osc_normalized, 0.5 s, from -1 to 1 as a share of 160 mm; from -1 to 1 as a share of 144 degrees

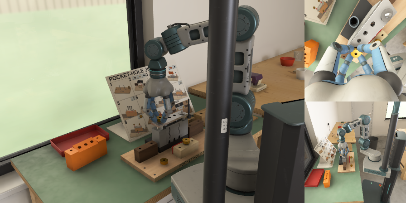R 400 138 144, 0 -1 -100, -97 -26 0, 23, tips 0 -18 157, 21 0 156, 0 24 156, -21 0 157. Base. Camera -545 455 609, 89 -27 -37, -31 -95 -4

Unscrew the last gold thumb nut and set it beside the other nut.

[0.009, -0.017, -0.014, -0.005, 0.001, 0.030, 0.90, 0.000, 0.007, -0.003, 0.000, 0.000, 0.000, 0.000, 0.000, 0.000, 0.000, 0.000, 0.000, 0.000, 0.000, 0.000]
